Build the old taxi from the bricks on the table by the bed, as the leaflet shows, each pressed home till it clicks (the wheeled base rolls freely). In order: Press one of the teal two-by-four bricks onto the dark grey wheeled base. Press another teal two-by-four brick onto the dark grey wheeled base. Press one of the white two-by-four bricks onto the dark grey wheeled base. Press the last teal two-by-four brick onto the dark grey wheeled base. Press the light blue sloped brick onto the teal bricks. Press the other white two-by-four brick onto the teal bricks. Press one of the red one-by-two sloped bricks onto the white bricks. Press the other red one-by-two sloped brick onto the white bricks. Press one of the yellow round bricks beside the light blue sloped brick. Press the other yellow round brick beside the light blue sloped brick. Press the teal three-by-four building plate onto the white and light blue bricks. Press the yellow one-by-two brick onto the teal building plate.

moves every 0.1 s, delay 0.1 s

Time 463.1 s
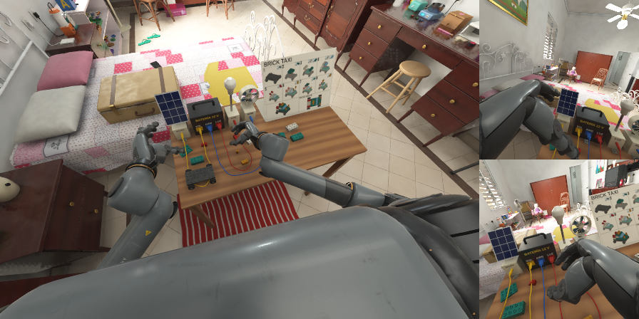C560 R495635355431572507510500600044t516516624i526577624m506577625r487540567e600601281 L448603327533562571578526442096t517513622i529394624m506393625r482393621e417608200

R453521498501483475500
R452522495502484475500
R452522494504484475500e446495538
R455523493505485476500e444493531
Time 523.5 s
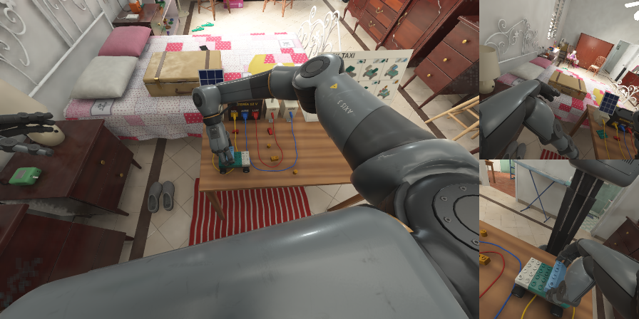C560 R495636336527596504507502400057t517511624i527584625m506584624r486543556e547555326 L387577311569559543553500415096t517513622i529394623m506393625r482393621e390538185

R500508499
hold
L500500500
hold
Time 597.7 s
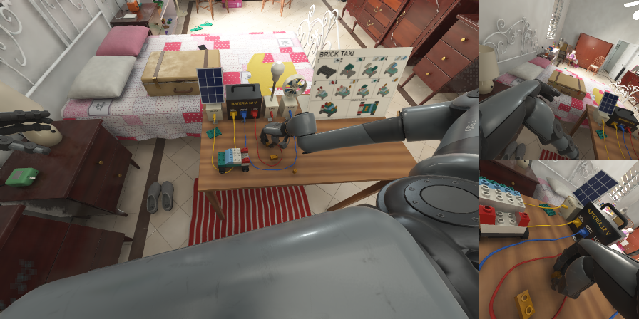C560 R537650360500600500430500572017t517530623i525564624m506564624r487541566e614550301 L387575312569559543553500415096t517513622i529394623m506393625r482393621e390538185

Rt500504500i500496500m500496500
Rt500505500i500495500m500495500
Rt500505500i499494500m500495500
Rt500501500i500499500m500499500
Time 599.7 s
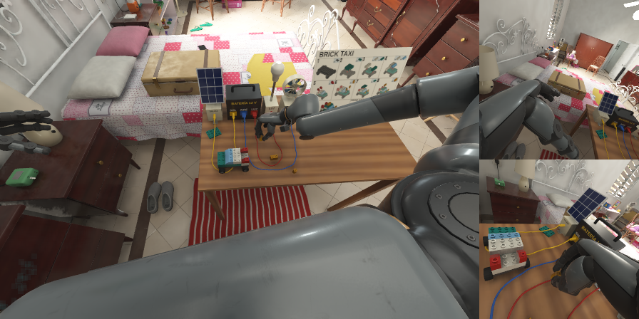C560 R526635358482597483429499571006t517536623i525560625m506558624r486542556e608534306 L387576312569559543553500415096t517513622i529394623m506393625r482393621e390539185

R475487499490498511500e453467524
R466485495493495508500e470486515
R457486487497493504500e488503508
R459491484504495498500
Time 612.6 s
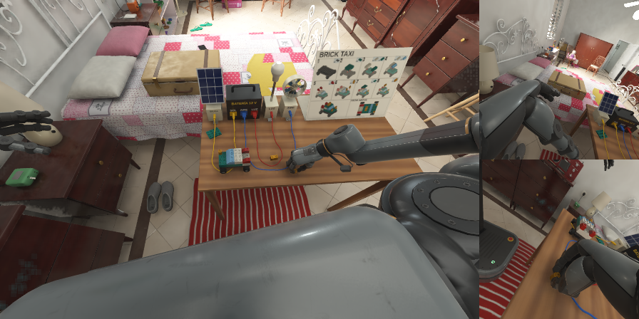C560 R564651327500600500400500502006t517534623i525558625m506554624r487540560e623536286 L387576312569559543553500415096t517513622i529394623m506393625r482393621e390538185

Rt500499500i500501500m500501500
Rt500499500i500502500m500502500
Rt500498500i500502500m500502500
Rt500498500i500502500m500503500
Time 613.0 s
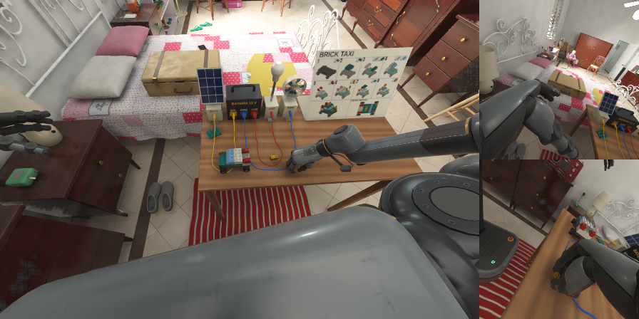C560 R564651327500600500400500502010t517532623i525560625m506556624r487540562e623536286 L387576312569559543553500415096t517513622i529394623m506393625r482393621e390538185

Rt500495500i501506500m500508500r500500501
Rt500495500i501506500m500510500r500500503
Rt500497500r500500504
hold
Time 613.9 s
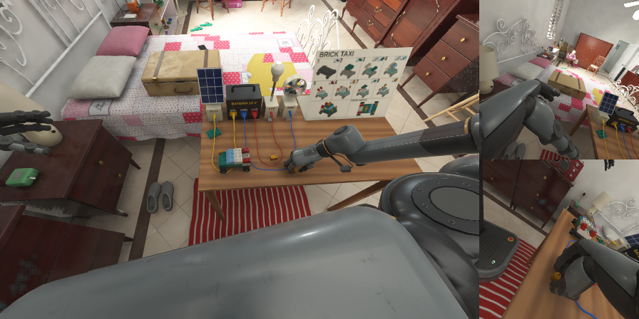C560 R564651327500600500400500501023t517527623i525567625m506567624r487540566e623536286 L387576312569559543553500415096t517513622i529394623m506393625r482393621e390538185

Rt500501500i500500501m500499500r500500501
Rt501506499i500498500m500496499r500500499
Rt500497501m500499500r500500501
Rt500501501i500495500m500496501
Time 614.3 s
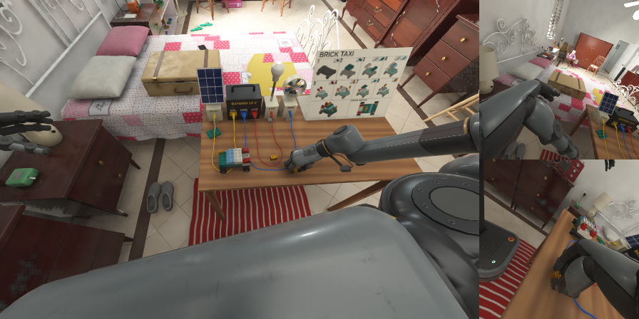C560 R564651327500600500400500501015t517532623i525564625m506564624r487540566e623536286 L387576312569559543553500415096t517513622i529394623m506393625r482393621e390538185

Rt500501501
Rt500503500i500496500m500496500
Rt500499500i500500499m500494500
hold
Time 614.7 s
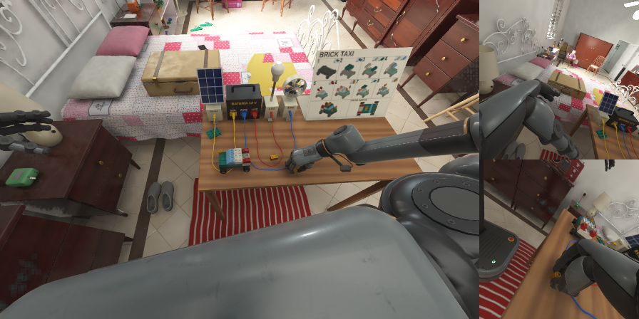C560 R564651327500600500400500501010t517533624i525560625m506559625r487540566e623536286 L387576312569559543553500415096t517513622i529394623m506393625r482393621e390538185

Rm500495500
Rt500508498i500497499m500498498
Rt501514496i500494499m500497497r500500497
Rt501512497i500496500m500498498
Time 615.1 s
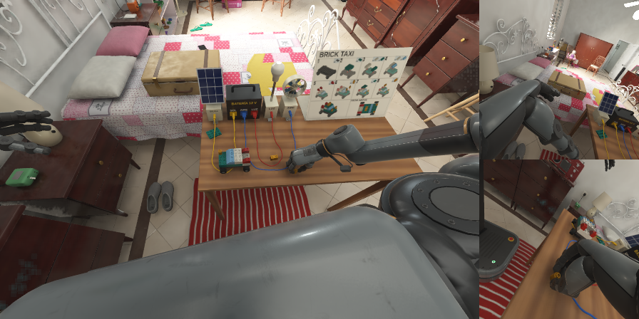C560 R564651327500600500400500501009t517532624i525560624m506556625r487540566e623536286 L387576312569559543553500415096t517513622i529394623m506393625r482393621e390538185

Rt501511497i500494499m500495498r500500497
Rt501513496i499493498m500494497r500500497
Rt501514496i499492497m500493497r500500497
Ri499492497m500493497r500500497
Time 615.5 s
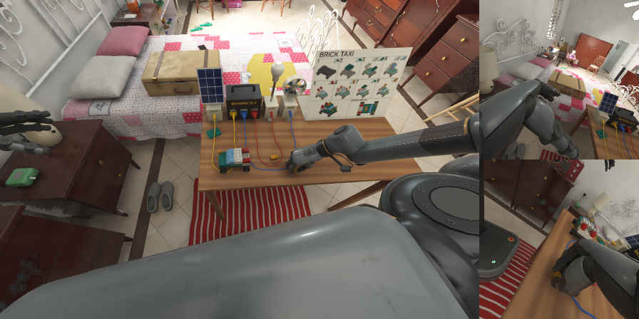C560 R564651327500600500400500501007t517535623i525559625m506557624r487540563e623536286 L387576312569559543553500415096t517513622i529394623m506393625r482393621e390538185

R500498500r500500497
R499485500499500500500t502514495
R495470501498501501500r500501498
R481464503491504502500t502515495i499491497r500501498
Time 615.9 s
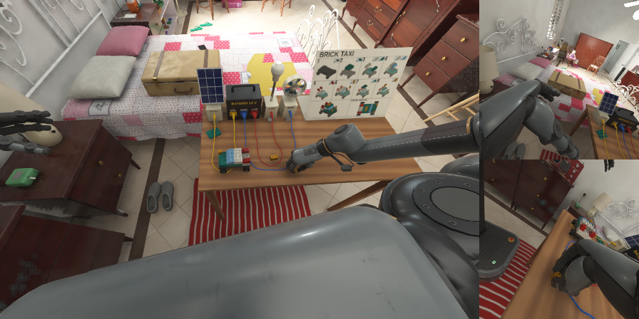C560 R563647327500600499400500501006t516535623i525559624m506556624r487540559e624533283 L387576311569559543553500415096t517513622i529394623m506393625r482393621e390538185

R467466504483507502500
R456472507478510503500t503517494i499490497m500492496r500501499
R451479509475512504500t503519493i499489496m500491495
R449484511474514506500t503520492m500490495r500502499
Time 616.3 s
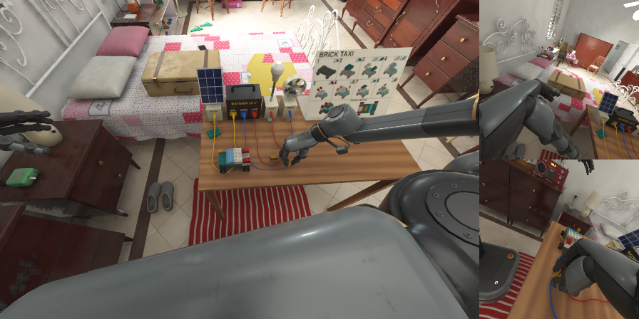C560 R551634328496598479401499511006t517535623i525559625m506556624r487541557e621532289 L387576312569559543553500415096t517513622i529394623m506393625r482393621e390538185

R450486514476516507500i499488495
R451489515481518507500e480509527
R450492515488520506500
R448496511499520501500
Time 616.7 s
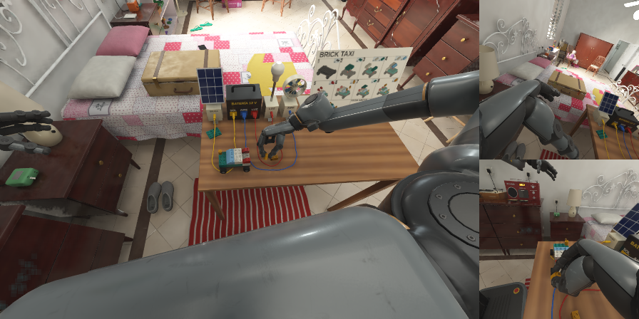C560 R528627332480583449406498534006t517535623i525559624m506556624r486543556e611536303 L387576311569559543553500415096t517513622i529394623m506393625r482393621e390538185

R447498506509518496500
R446497497518515490500
R446495489524511485500
R449494485527508483500
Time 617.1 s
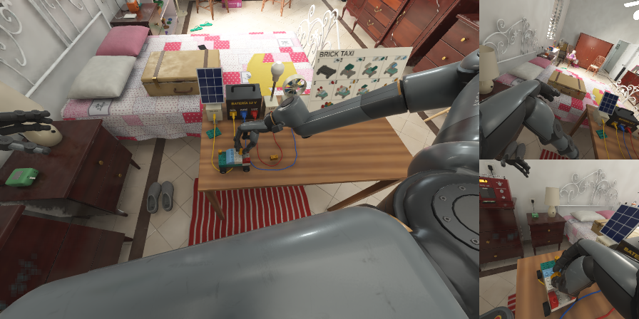C560 R501626334474591467419497558006t517535623i525559624m506556624r486543556e599530313 L387575312569559543553500415096t517513622i529394623m506393625r482393621e390538185

R457497486525506483500e423456529
R473507490518504487500e442483520
R487516494511502492500e469509513
R497513497
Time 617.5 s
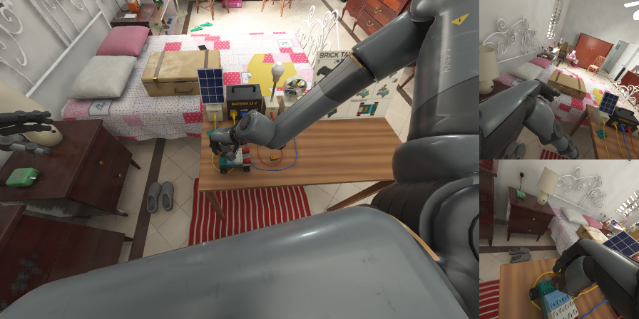C560 R486628329492600498423495563006t517535623i525559624m506556624r486543556e576523322 L387576312569559543553500415096t517513622i529394623m506393625r482393621e391539185

R501505499t502513496i499491497m500494497
hold
hold
hold
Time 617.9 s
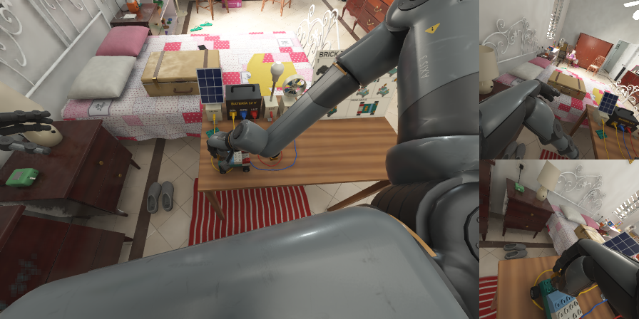C560 R485630329493600500423494563006t517535623i525559624m506556624r486543556e574524322 L387576311569559543553500415096t517513622i529394623m506393625r482393621e390538185

hold
hold
hold
R501500501
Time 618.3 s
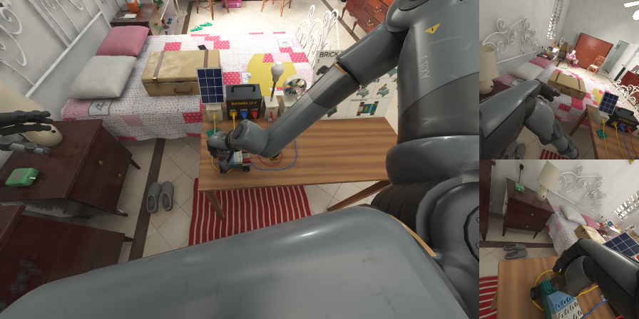C560 R485630329493600501423494563006t517535623i525559624m506556624r486543556e574524323 L387576311569559543553500415096t517513622i529394623m506393625r482393621e390538185

hold
hold
hold
R501504500500500499500
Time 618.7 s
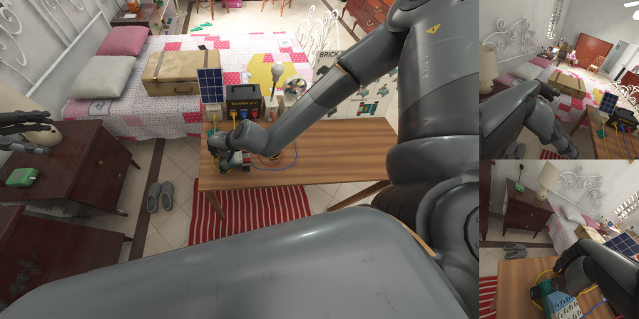C560 R485630329493600500423494563006t517535623i525559624m506556624r486543556e575524323 L387576312569559543553500415096t517513622i529394623m506393625r482393621e390538185

R501509499e502510503
R500511499e505516503
R501510499e505515502
R501510499
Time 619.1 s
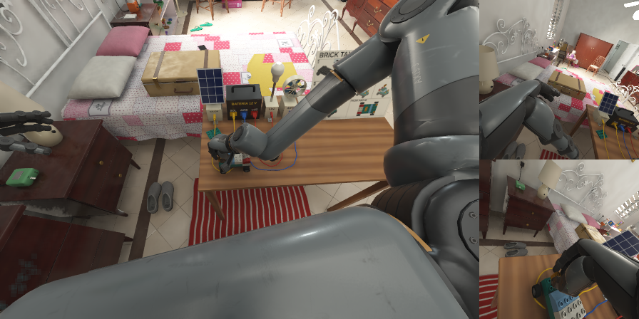C560 R486634329494600500423495563006t517535623i525559624m506556624r486543556e576529324 L387576312569559543553500415096t517513622i529394623m506393625r482393621e390538185

R501509499
R500506499
hold
hold
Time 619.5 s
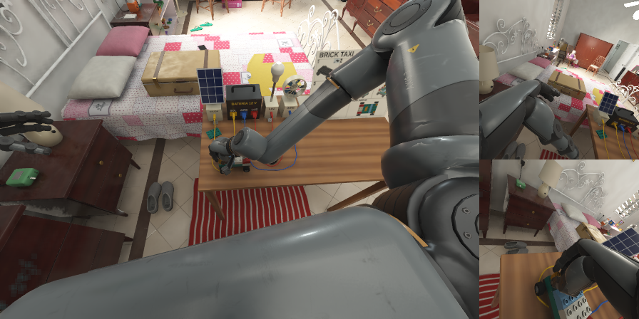C560 R486637328494600501423495563006t517535623i525559624m506556624r486543556e576532324 L387576312569559543553500415096t517513622i529394623m506393625r482393621e390538185

hold
hold
Ri499490496m500495498
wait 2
R499499500
hold
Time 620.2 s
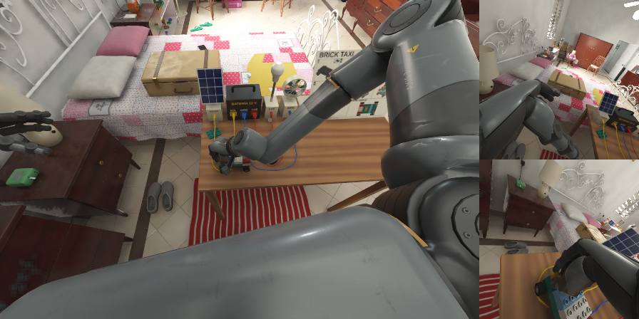C560 R486637328494600501423495563006t517534623i525558624m506556624r486543556e576532324 L387576312569559543553500415096t517513622i529394623m506393625r482393621e390538185

R500500500
hold
hold
R500501500499500500500
R500501501
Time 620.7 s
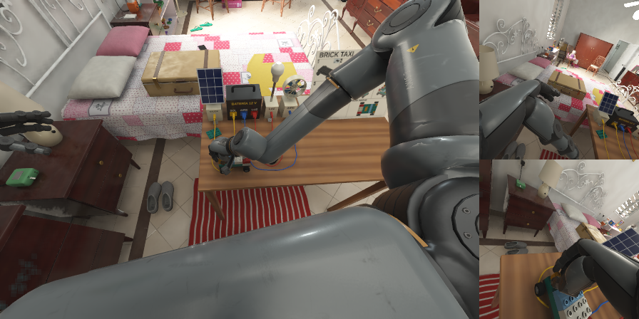C560 R485637328494600500423495563006t517534623i525558624m506556624r486543556e576532324 L387576312569559543553500415096t517513622i529394623m506393625r482393621e390538185

R499502501
R500503500
R500502499
R501501499t502515496
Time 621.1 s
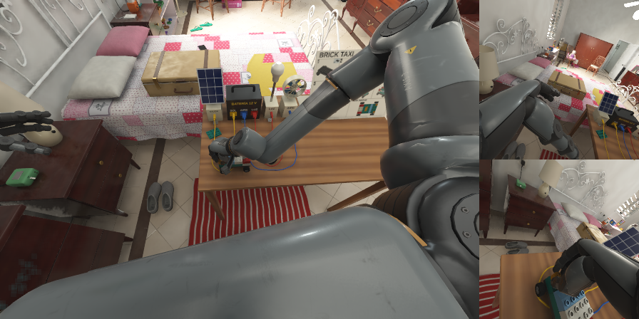C560 R485638329494600500423496563006t517534623i525558624m506556624r486543556e575533324 L387576312569559543553500415096t517513622i529394623m506393625r482393621e390538185

R501502498t503517495i499489496m500493498
R501502498t503519493i499488495m500492496
R501503498499500501500t503520493i499487495
R501504499499500503500
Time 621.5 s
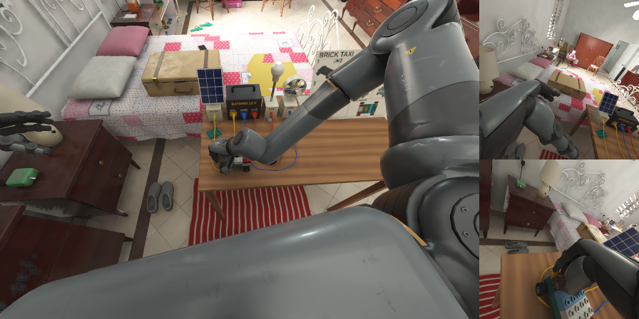C560 R485638328494600500423495563006t517535623i525559624m506556625r486543556e576533324 L387576312569559543553500415096t517513622i529394623m506393625r482393621e390538185

R502505500499500503500t503519493
R502506499499500502500
R502507499
hold
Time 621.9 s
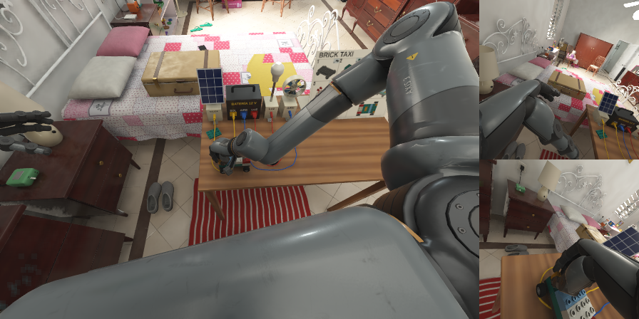C560 R485638328490599500423492563006t517535623i525559624m506556624r486543556e579536324 L387576312569559543553500415096t517513622i529394623m506393625r482393621e390539185

R501508499
hold
hold
hold
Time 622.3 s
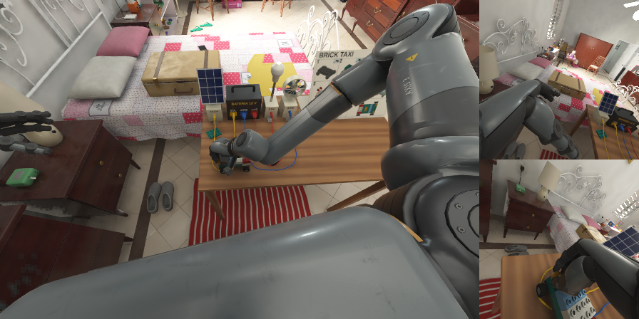C560 R485638329490599500423492563006t517535623i525559624m506556624r486543556e579536324 L387576312569559543553500415096t517513622i529394623m506393625r482393621e390539186

hold
hold
R502508500
hold
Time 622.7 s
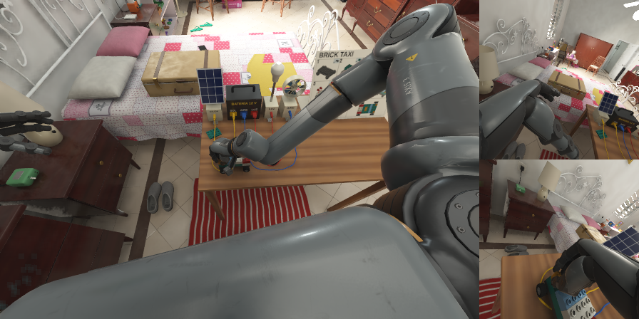C560 R485638329490599500423492563006t517535623i525559624m506556624r486543556e579536324 L387576312569559543553500415096t517513622i529394623m506393625r482393621e390539186

R502509500
hold
Rt502520492i499490496m500490495
hold
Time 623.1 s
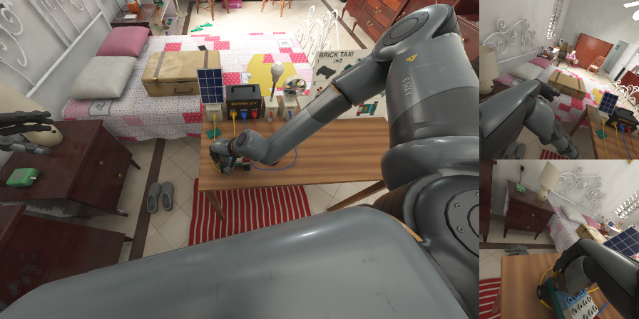C560 R486639328490600499423493563006t517536623i525559624m506556624r486543556e579537324 L387576312569559543553500415096t517513622i529394623m506393625r482393621e390539186

hold
Rt502513496i499491498m500493497
hold
hold
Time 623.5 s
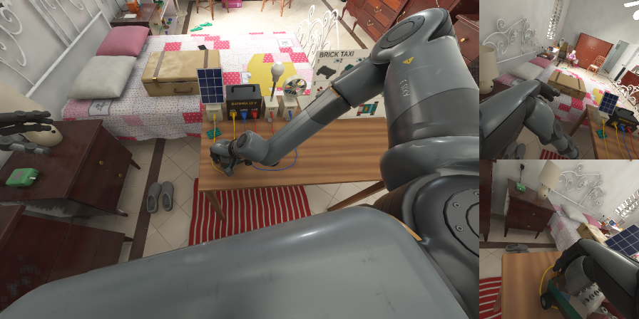C560 R486640328490600499423493563006t517536623i525560625m506557624r486543556e579537324 L387576312569559543553500415096t517513622i529394623m506393625r482393621e390538185

Ri499491497
hold
hold
hold
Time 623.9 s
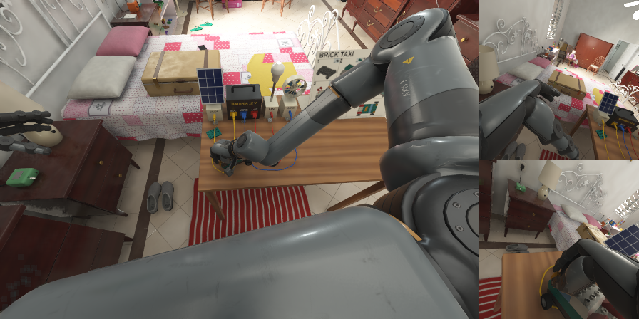C560 R486640328490600499423493563006t517535623i525559625m506556624r486543556e579537324 L387576312569559543553500415096t517513622i529394623m506393625r482393621e390538185

R500500500
R500499500
R500498500
R500498500
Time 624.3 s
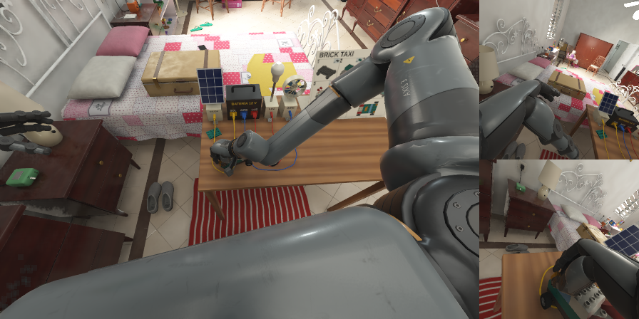C560 R486639328490600499423493563006t517535623i525559625m506556624r486543556e579537324 L387576312569559543553500415096t517513622i529394623m506393625r482393621e390538185

R501499500500500499500
R501499500t502516494i499491496m500492496
R500498500t503518493i499490496m500491495
Rt503520492i499489496m500490495
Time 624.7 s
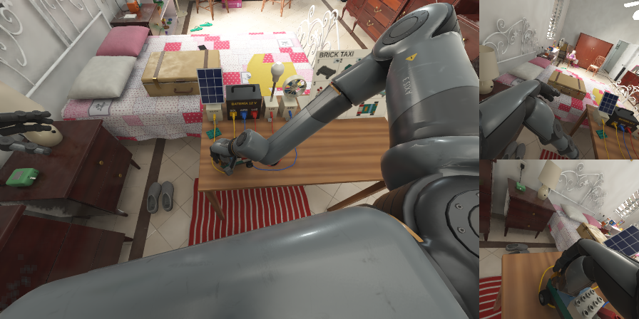C560 R486638328491600499423494563006t517535623i525559625m506556624r486543556e579536324 L387576312569559543553500415096t517513622i529394623m506393625r482393621e390538185

R500499500501500499500i499488496
R500500500
R500500500
R500499501t502517494i499489496m500491495
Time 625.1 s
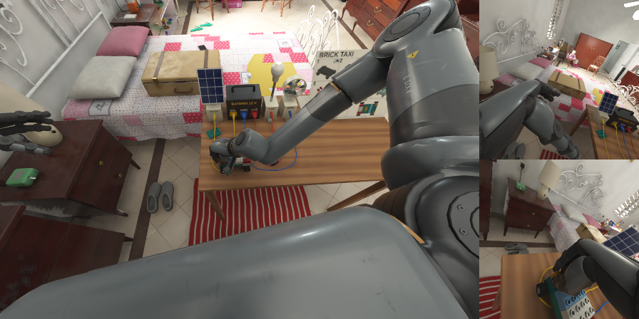C560 R486638328492600500423494563005t517536623i525560625m506556624r486543556e578535324 L387576312569559543553500415096t517513622i529394623m506393625r482393621e390538185

R500498501500500499500t502515495i499490496m500492496
Rt502513496i499491497m500493497
R499498500
R499498500
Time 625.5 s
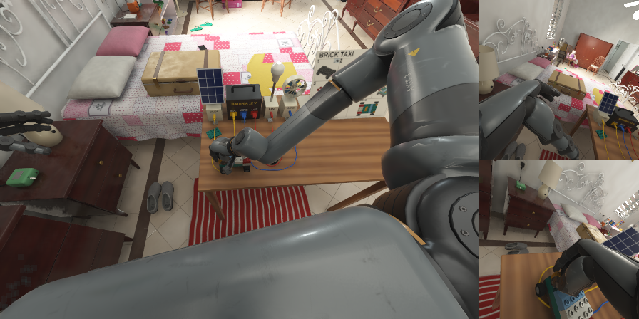C560 R486637328493600500423495563006t517535623i525560625m506556624r486543556e577533324 L387576312569559543553500415096t517513622i529394623m506393625r482393621e390538185

hold
hold
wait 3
R501500500501500501500
R503501500501500503500
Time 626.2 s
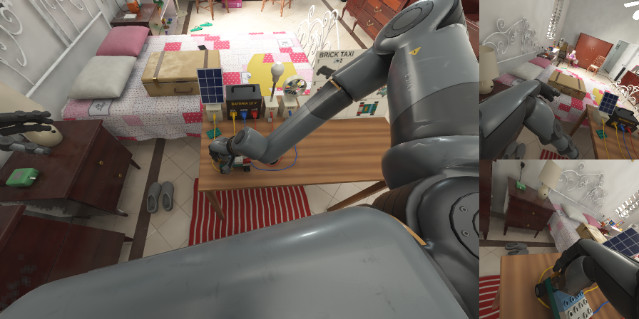C560 R486637328493600500423494563006t517535623i525559625m506556624r486543556e578534324 L387576312569559543553500415096t517513622i529394623m506393625r482393621e390538185

hold
hold
hold
hold
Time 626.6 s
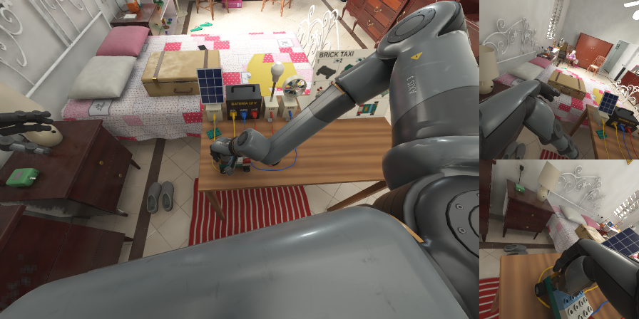C560 R486637329490600501423492563006t517535623i525559625m506556624r486543556e580535323 L387576312569559543553500415096t517513622i529394623m506393625r482393621e390538185

hold
hold
hold
R500501500
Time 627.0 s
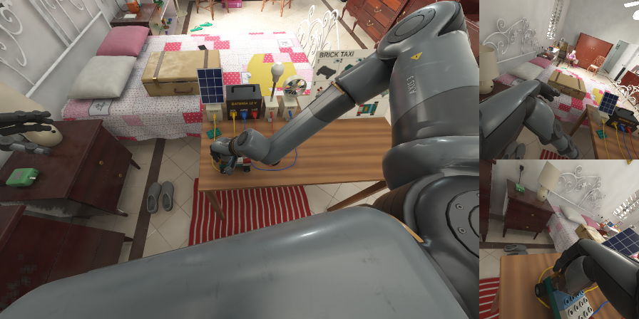C560 R486637329490600501423492563006t517535623i525559625m506556624r486543556e580535323 L387576312569559543553500415096t517513622i529394623m506393625r482393621e390538185

R499502501
R499502501
R500502500
R501502499e499501500
